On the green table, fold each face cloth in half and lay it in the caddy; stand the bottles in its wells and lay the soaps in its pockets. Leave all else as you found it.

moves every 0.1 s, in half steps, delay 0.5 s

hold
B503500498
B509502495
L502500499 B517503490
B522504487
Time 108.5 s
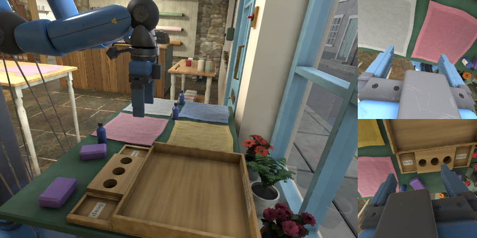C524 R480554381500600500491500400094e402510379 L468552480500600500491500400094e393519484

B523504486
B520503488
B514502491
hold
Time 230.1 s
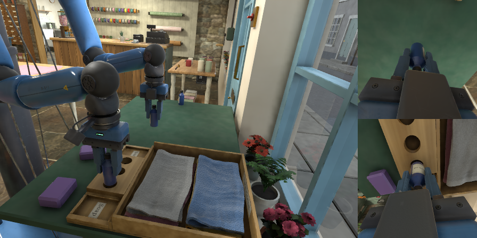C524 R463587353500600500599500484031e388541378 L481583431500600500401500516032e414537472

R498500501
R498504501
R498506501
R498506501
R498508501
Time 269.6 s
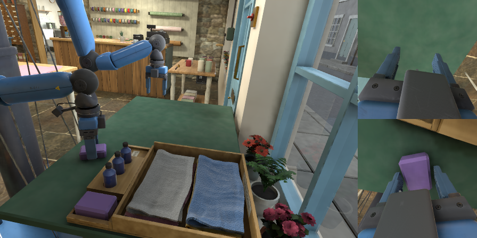C524 R436600393500600500529500404063e357544384 L476577493500600500401500516069e400543492

R500498500500500500496
hold
R500500500500500500496
hold
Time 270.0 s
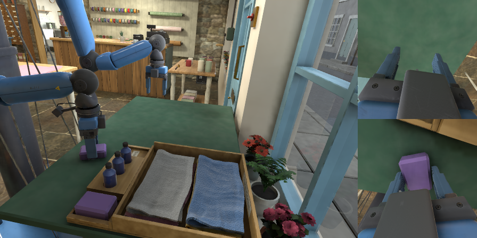C524 R436600393500600500529500404055e357544384 L476577493500600500401500516069e400543492

hold
R498496501
R498492501500502500500
R500486500
R503480501500504500500
R504476503500506500500
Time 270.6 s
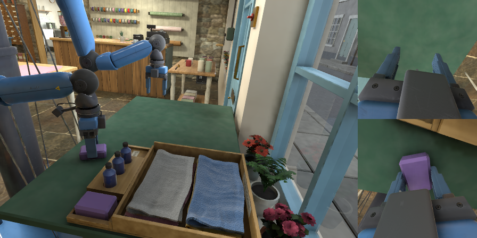C524 R436600393499600500529500404054e357544384 L476577493500600500401500516069e400543492

R504474505500508500500
R513476509500516500500
R526480517500526500500
R539486521500532500500
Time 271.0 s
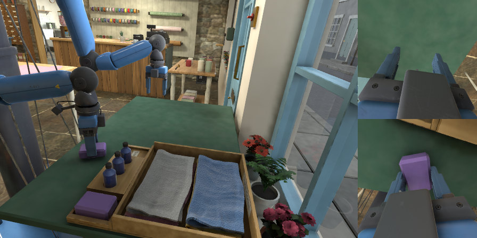C524 R436598393499600500528500404054e357544384 L476577493500600500401500516069e400543492

R552488522500532500500
R559492512500528500500
R563496501502522499500
R568500494502516499500
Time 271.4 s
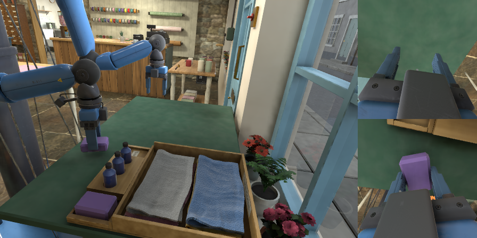C524 R438592395500600500518500402054e359544384 L476577493500600500401500516069e400543492

R571502491500510500500
R566502489499510498500
R556504491499510498500
R538508495
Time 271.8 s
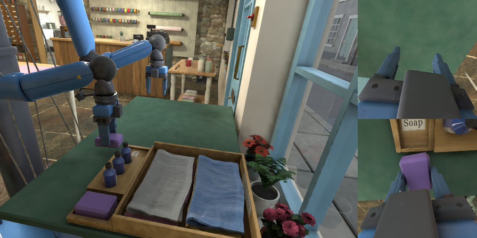C524 R449591398499600500495500400054e370544385 L476577493500600500401500516069e400543492

R522508496
R512510497
R506510499
R504506500
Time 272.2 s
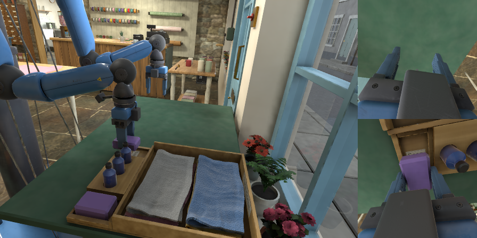C524 R464591397500600501486501401054e384543387 L476577493500600500401500516069e400543492

R502502499
R500502500
hold
hold
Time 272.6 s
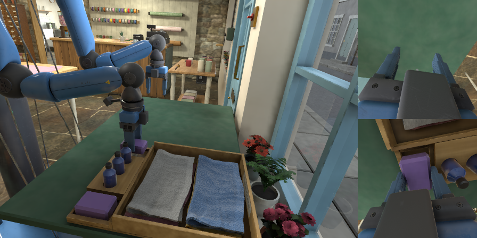C524 R469594396500600500485500401054e390541387 L476577493500600500401500516069e400543492

hold
R497500499
R497502499
R500506500
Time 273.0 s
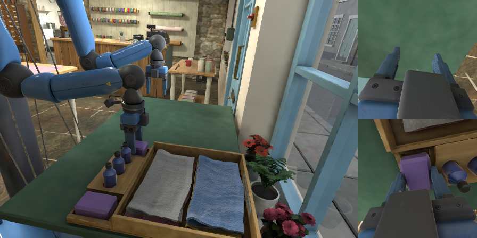C524 R470595396500600500485500401054e390541387 L476577493500600500401500516069e400543492

R500508500
R500506500
R500506500
R500508500
R498506501
R498504501
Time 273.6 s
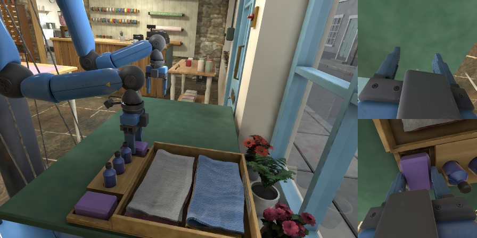C524 R469596396500600500485500401054e390541387 L476577493500600500401500516069e400543492

hold
hold
R500502500500502500510
R500502500500502500505
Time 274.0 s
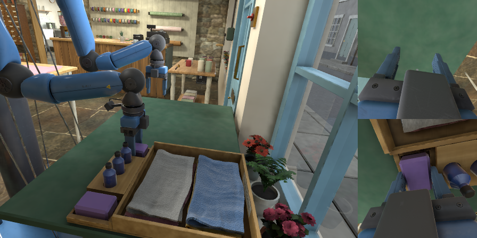C524 R469598396500600500485500401054e390541387 L476577493500600500401500516069e400543492

hold
hold
hold
hold
hold
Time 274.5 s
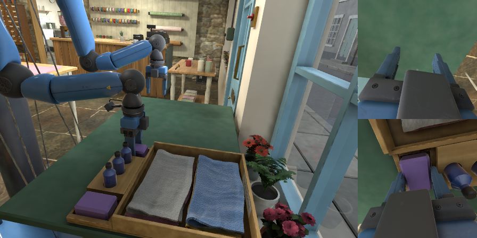C524 R469598396500600500484500401054e390541387 L476577493500600500401500516069e400543492

hold
hold
hold
R500498500 L500498500
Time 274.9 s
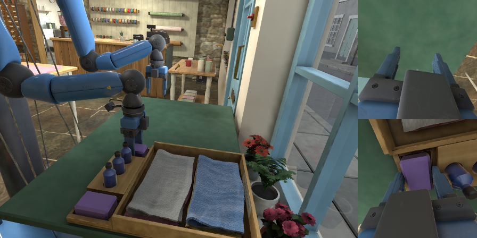C524 R469598396500600500484500401059e390541387 L476577493500600500401500516069e400543492

R500496500 L500496500499500498503
R500494500 L498494501499500494500
R500490500 L496492500499500494506
R500482500 L494488501498500492500
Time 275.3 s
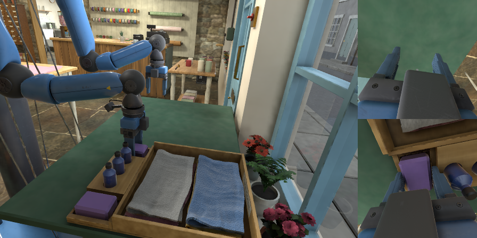C524 R469598396500600500484500401059e390541387 L476577493500600500401500516069e400543492

R498476501 L494486501499500489504
R496470502 L494486501498500487500
R493462503500500500506 L494486501497500488503
R488456503499500494500 L494486501497500488500
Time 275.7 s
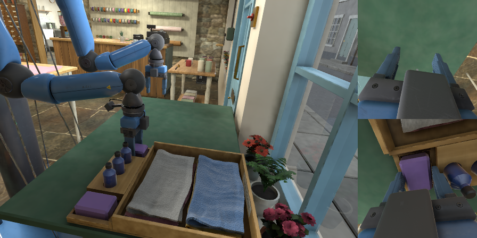C524 R469598396500600500484500401059e390541387 L476577493502600500401502516070e399543492

R483452506498500487513 L496486500498500487503
R472446507496500482500 L493486499498500487500
R462444509496500478508 L493484499498500487503
R457446507495500476500 L492484502497500488500
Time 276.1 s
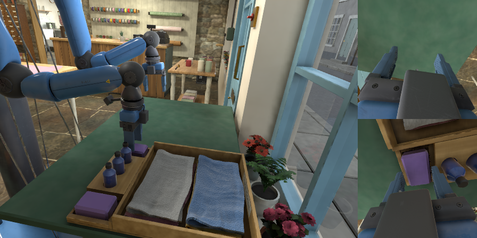C524 R469592396500600500484500401059e390541387 L475574493510599498402510516082e395544492

R459450506494500474508 L494486501497500488503
R464456504494500474500 L494486501499500489500
R468462502495500476505 L496486500499500489500
R472470502497500479500 L496488500498500490500
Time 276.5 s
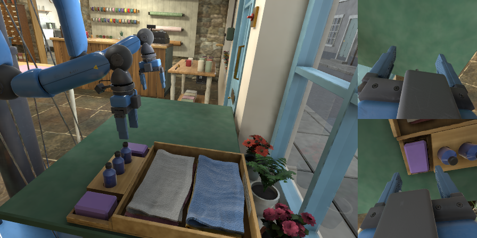C524 R464581397511599499484500401078e383543387 L474571493520598497403520515088e389544492

R479478501499500483500 L496492500498500492503
R486486502498500487500 L498494501
R492492502 L498496501499500498500
R497496499499500498500 L500498500499500498500
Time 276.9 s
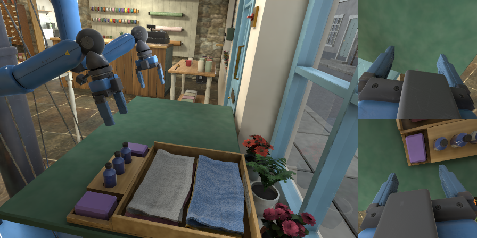C524 R455569398532594495484500401093e364544384 L472567494529596496406529515091e383544491

hold
hold
hold
hold
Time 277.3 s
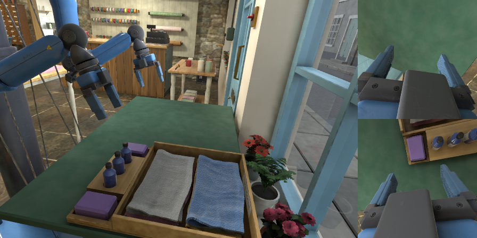C524 R451566399541591494484501401093e357544382 L471565494533594495407533515094e380544491

hold
hold
hold
hold
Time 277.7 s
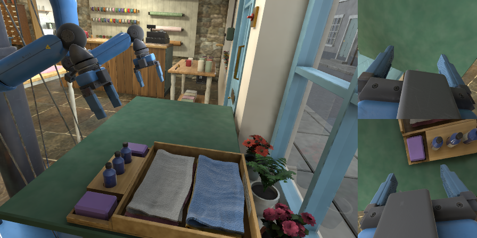C524 R451565399541591494484500401093e356544382 L471566494533594495407534515094e380544491

hold
hold
hold
hold
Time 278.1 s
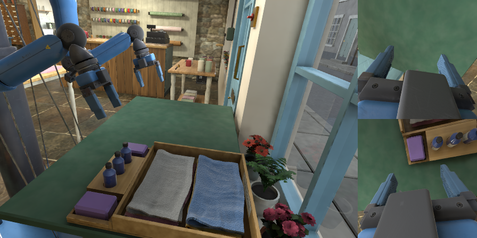C524 R451565399541591494484500401093e356544382 L471565494533594495407534515094e380544491

hold
hold
hold
hold
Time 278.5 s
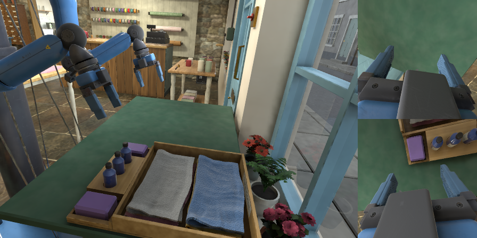C524 R451565399541591494484500401093e356544382 L471566494533594495407534515094e380544491

done
